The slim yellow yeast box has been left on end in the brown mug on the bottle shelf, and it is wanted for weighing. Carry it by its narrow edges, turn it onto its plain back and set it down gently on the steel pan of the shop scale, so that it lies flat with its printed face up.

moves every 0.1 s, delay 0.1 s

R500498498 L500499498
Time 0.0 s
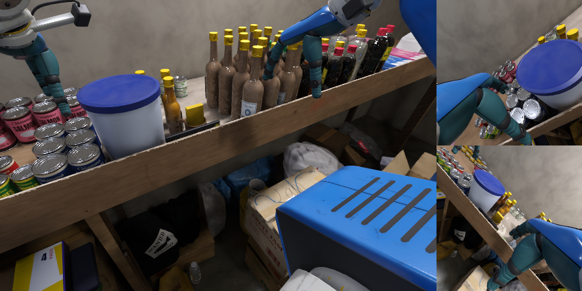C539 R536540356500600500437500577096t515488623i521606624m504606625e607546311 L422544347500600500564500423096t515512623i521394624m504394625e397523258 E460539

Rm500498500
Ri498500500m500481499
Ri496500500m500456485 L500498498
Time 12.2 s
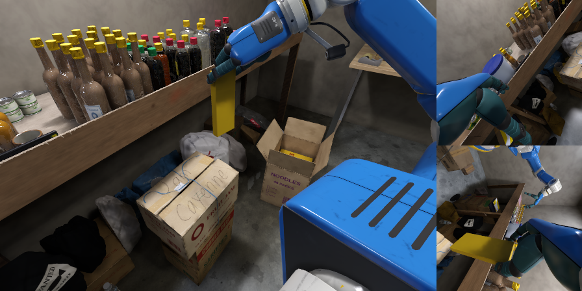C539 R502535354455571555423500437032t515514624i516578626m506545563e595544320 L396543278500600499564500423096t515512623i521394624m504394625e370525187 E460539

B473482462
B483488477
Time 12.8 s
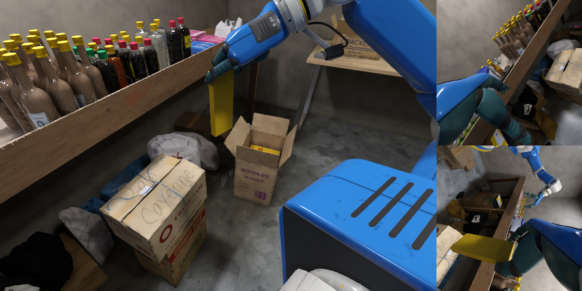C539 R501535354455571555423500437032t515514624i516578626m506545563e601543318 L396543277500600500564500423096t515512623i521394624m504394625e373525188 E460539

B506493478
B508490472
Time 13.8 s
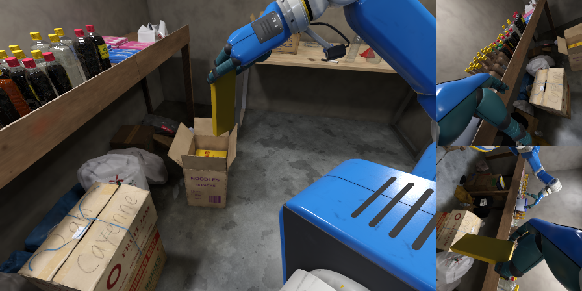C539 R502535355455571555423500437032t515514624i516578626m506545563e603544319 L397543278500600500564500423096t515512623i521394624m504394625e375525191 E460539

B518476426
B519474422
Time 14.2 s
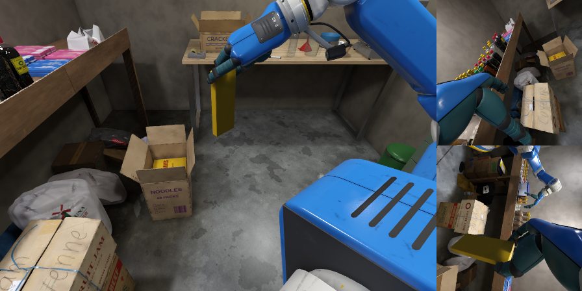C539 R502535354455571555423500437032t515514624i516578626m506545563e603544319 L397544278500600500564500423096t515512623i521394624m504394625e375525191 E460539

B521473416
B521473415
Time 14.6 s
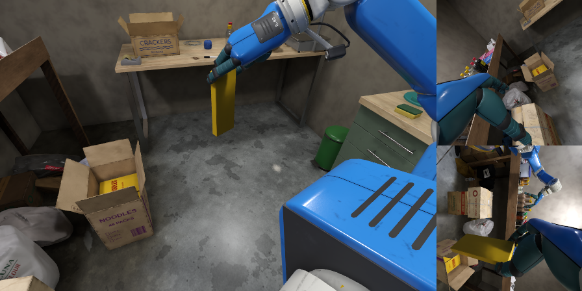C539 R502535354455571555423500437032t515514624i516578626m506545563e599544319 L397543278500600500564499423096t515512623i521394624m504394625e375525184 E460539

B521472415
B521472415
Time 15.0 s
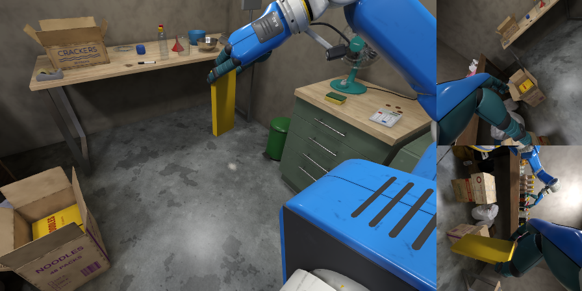C539 R502535354455571555423500437032t515514624i516578626m506545563e599544319 L397543278500600500564499423096t515512623i521394624m504394625e375525184 E460539

B520474421
B519476424
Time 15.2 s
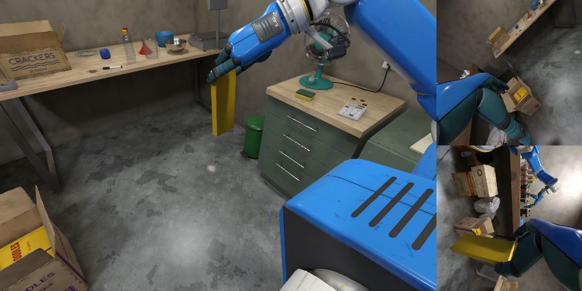C539 R502535354455571555423500437032t515514624i516578626m506545563e602544318 L397543278500600499564499423096t515512623i521394624m504394625e374525190 E460539

B518477427
B517477430
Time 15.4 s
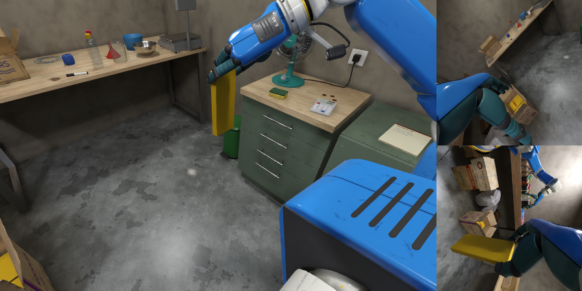C539 R502535354455571555423500437032t515514624i516578626m506545563e602544318 L397543278500600499564499423096t515512623i521394624m504394625e374525190 E460539

B517478434
B516481438
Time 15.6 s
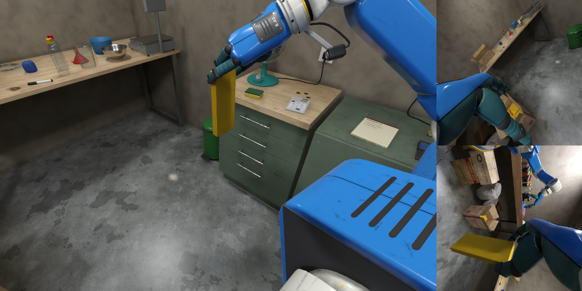C539 R502535354455571555423500437032t515514624i516578626m506545563e600544319 L397543278500600500564499423096t515512623i521394624m504394625e375525185 E460539

B514483444
B512484450
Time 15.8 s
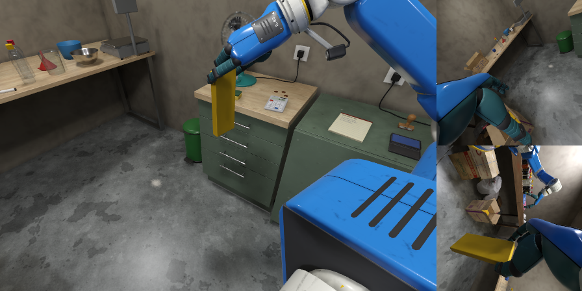C539 R502535354455571555423500437032t515514624i516578626m506545563e599544318 L397543278500600499564499423096t515512623i521394624m504394625e374525185 E460539

B511485455
B510488460
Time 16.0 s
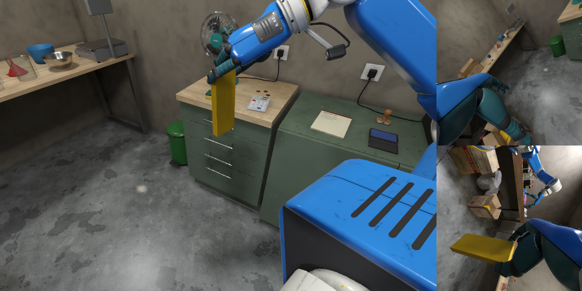C539 R502535354455571555423500437032t515514624i516578626m506545563e602544317 L397543278500600499564499423096t515512623i521394624m504394625e374525189 E460539

B509490466
B508491473
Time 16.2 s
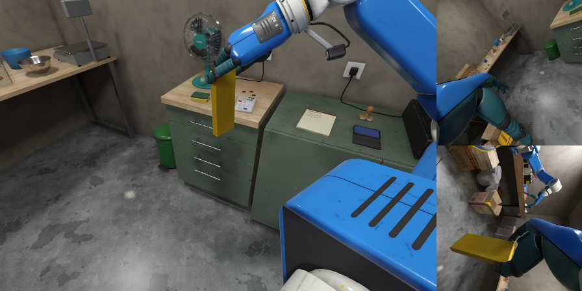C539 R502535354455571555423500437032t515514624i516578626m506545563e602544318 L397543278500600500564500423096t515512623i521394624m504394625e373525190 E460539

B506493479
B504496485
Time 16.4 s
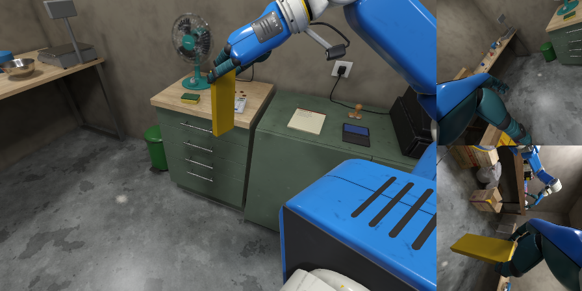C539 R502535354455571555423500437032t515514624i516578626m506545563e602544318 L397543278500600500564500423096t515512623i521394624m504394625e373525190 E460539

B502498492
hold
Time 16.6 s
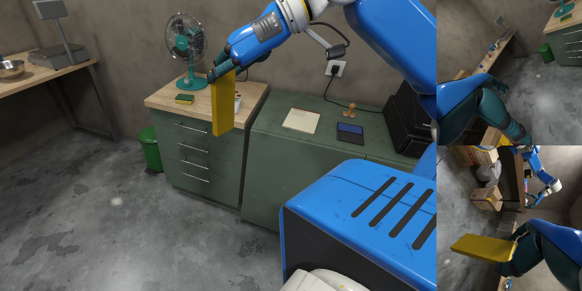C539 R502535354455571555423500437032t515514624i516578626m506545563e601544317 L396543278500600499564500423096t515512623i521394624m504394625e373525189 E460539

hold
hold
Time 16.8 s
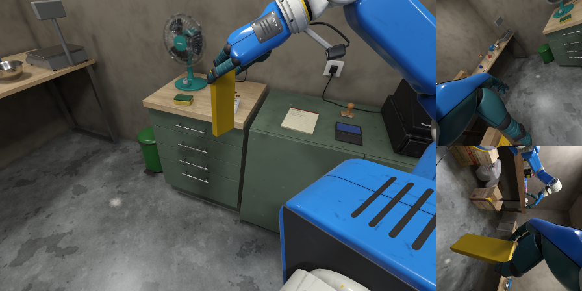C539 R502535354455571555423500437032t515514624i516578626m506545563e601544318 L396543278500600500564500423096t515512623i521394624m504394625e373525189 E460539

hold
hold
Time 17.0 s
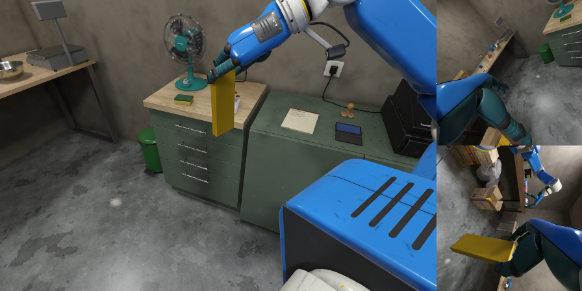C539 R502535354455571555423500437032t515514624i516578626m506545563e602544318 L397543278500600500564500423096t515512623i521394624m504394625e374525190 E460539

hold
hold
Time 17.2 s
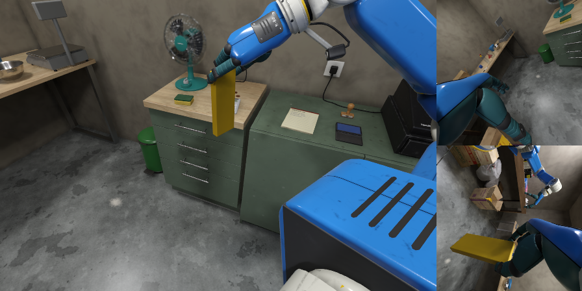C539 R502535354455571555423500437032t515514624i516578626m506545563e602544318 L397543278500600500564500423096t515512623i521394624m504394625e374525190 E460539

R500498498
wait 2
E501500
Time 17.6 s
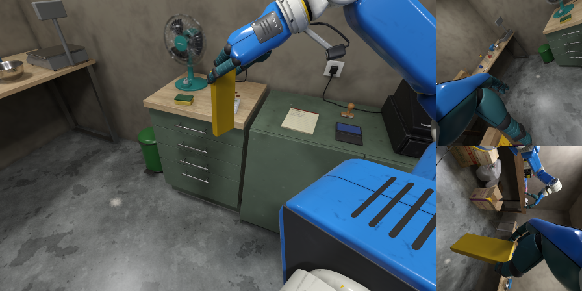C539 R502535354455571555423500437032t515514624i516578626m506545563e602544318 L397543278500600500564500423096t515512623i521394624m504394625e374525190 E460539

E516497
E545490
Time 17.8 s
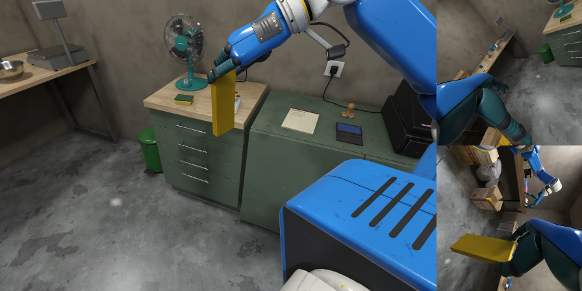C539 R502535354455571555423500437032t515514624i516578626m506545563e602544318 L397543278500600500564500423096t515512623i521394624m504394625e374525190 E460539

E577483
E601478
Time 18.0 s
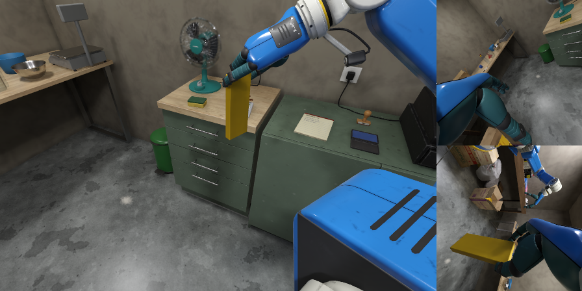C538 R510535354459571557419500441032t515514624i516578626m506545563e607544312 L400544284500600500559500419096t515512623i521394624m504394625e372525198 E464538

E606477
E592480
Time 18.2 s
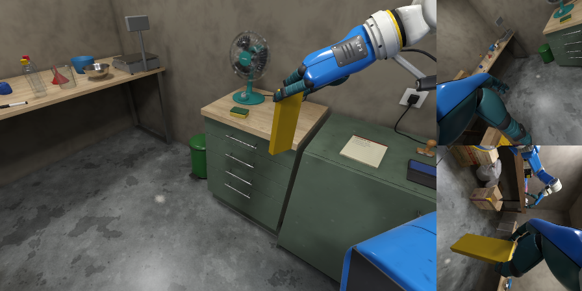C535 R541536346475571566407500464032t515514624i516578626m506545563e624545280 L417545307500600500536500407096t515512623i521394624m504394625e368526231 E479535

E561487
hold
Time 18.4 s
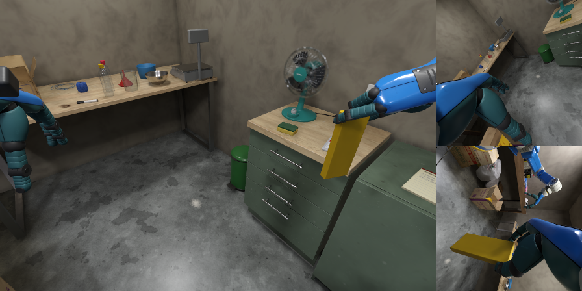C532 R564537335489571570401500484032t515514624i516578626m506545563e632546253 L434546321500600500517500401096t515512623i521394624m504394625e371527257 E490532

hold
hold
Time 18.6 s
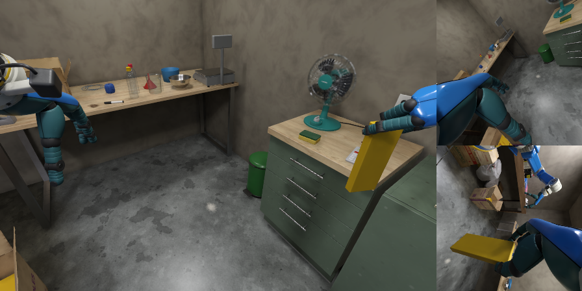C532 R570538330493571570401500490032t515514624i516578626m506545563e633547245 L440546325500600500510500401096t515512623i521394624m504394625e373527264 E494532

hold
hold
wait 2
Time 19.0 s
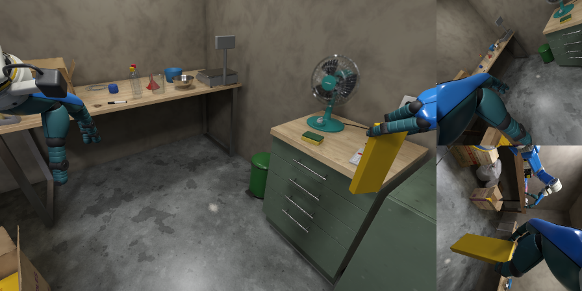C532 R571538330493571570400500491032t515514624i516578626m506545563e634547244 L441546325500600500510500400096t515512623i521394624m504394625e373527265 E494531

B503500500
B508500501
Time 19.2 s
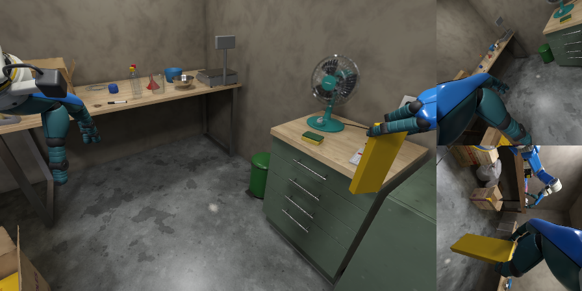C532 R571538330493571570400500491032t515514624i516578626m506545563e634547244 L441546325500600500510500400096t515512623i521394624m504394625e373527265 E494531

B514501503
B520501504
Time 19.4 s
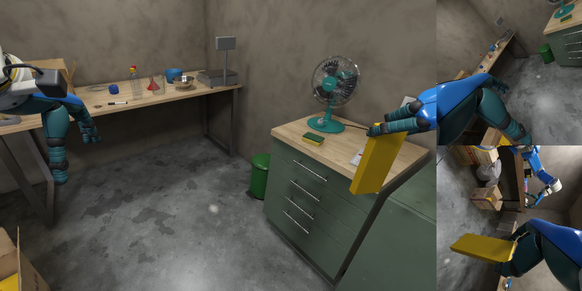C531 R571537330493571571400500491032t515514624i516578626m506545563e633547245 L441546325500600500510500400096t515512623i521394624m504394625e373528266 E494531

B526502504
B532502505
